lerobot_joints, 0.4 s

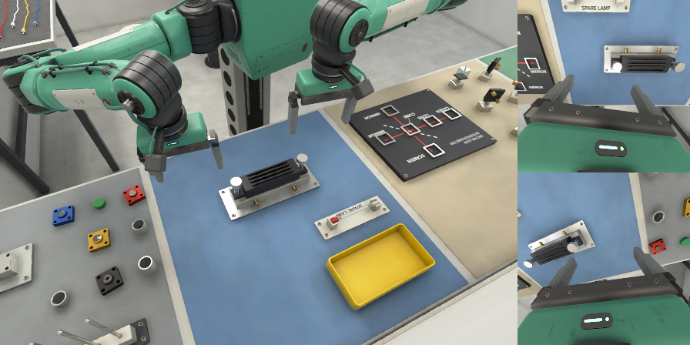R joints 90 85 -69 113 104 -107 53, 437 -471 150, -2 10 -100, -37 -93 -8, 110. L joints 108 -7 -88 77 -72 94 -114, 497 -189 173, 0 0 -100, -33 -94 0, 110. Torso joints 522. Base. Camera 823 -555 606, -52 33 -79, 55 83 -1
{"right_j1.pos": 89.8, "right_j2.pos": 84.6, "right_j3.pos": -69.1, "right_j4.pos": 113.4, "right_j5.pos": 103.9, "right_j6.pos": -107.0, "right_j7.pos": 53.3, "right_grip.pos": 100, "left_j1.pos": 108.2, "left_j2.pos": -7.2, "left_j3.pos": -88.1, "left_j4.pos": 77.3, "left_j5.pos": -72.3, "left_j6.pos": 93.5, "left_j7.pos": -114.2, "left_grip.pos": 100, "t1.pos": 522.4, "forward.pos": 0.0, "left.pos": 0.0, "turn_left.pos": 0.0}

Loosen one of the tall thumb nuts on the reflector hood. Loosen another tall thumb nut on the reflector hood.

{"right_j1.pos": 99.8, "right_j2.pos": 80.7, "right_j3.pos": -78.2, "right_j4.pos": 115.0, "right_j5.pos": 102.5, "right_j6.pos": -108.1, "right_j7.pos": 59.3, "right_grip.pos": 100, "left_j1.pos": 108.4, "left_j2.pos": -7.2, "left_j3.pos": -88.2, "left_j4.pos": 77.3, "left_j5.pos": -72.1, "left_j6.pos": 93.4, "left_j7.pos": -114.3, "left_grip.pos": 100, "t1.pos": 521.7, "forward.pos": 0.0, "left.pos": -0.1, "turn_left.pos": 0.0}
